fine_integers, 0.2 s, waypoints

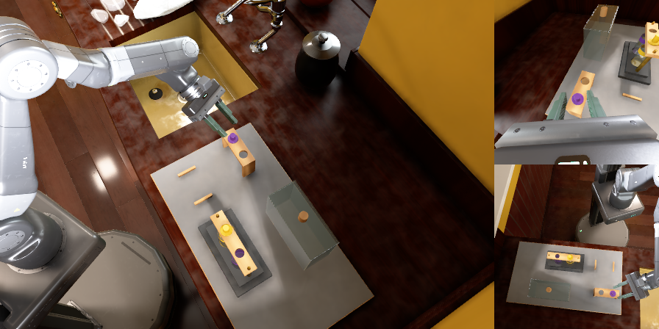R 585 -263 139, 1 -75 -66, -100 -2 0, 38. Camera 170 -614 1031, 35 25 -90, 57 -82 0
58521,-26270,13864,17379,-17061,7794,3810

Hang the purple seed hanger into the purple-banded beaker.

58496,-27013,12285,17386,-17056,7794,3810
